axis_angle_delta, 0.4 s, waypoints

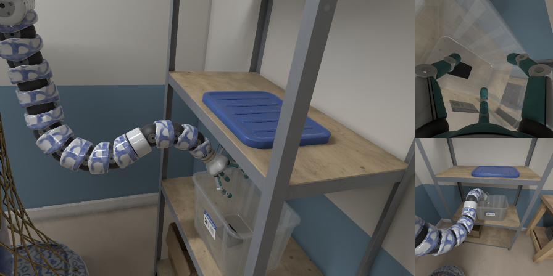R 815 -403 258, 67 -20 -71, 4 -95 30, 94, tips 0 -55 147, 47 27 147, -48 28 147. Camera 244 -1353 972, 37 82 -44, 92 -36 11

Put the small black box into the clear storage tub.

position: -5.7 0.9 5.9; rotation: -0.24 -0.97 0.09 14.4; thumb: 0.0 -0.1 0.0; index: 0.0 0.1 0.0; middle: 0.0 0.0 0.0
